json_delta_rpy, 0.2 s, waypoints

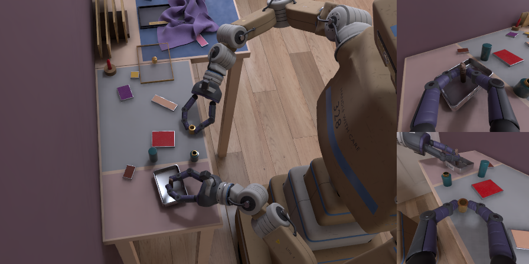R 452 -210 19, 48 75 -45, 84 -54 0, 14, tips 0 -16 146, 0 15 147. L 535 -25 35, 82 -45 -34, -48 -88 0, 8, tips 0 13 146, 0 -12 146. Base. Camera 565 471 1103, -10 -52 -85, -99 15 3

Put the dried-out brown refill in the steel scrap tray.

{"right": {"position": {"x": -0.1, "y": 0.2, "z": -0.7}, "rotation": {"roll": -0.1, "pitch": 0.1, "yaw": 0.0}, "grip": 0.00, "thumb": {"thumb_x": 0.0, "thumb_y": 11.2, "thumb_z": -4.2}, "index": {"index_x": 0.0, "index_y": -16.9, "index_z": -7.0}}, "left": {"position": {"x": -1.6, "y": 0.9, "z": 0.5}, "rotation": {"roll": 0.0, "pitch": 0.1, "yaw": 0.0}, "grip": 0.11, "thumb": {"thumb_x": 0.0, "thumb_y": 4.0, "thumb_z": 0.0}, "index": {"index_x": 0.0, "index_y": -4.0, "index_z": 0.0}}, "base": {"forward": 0.1, "left": 0.0, "turn_left": 0.0}}
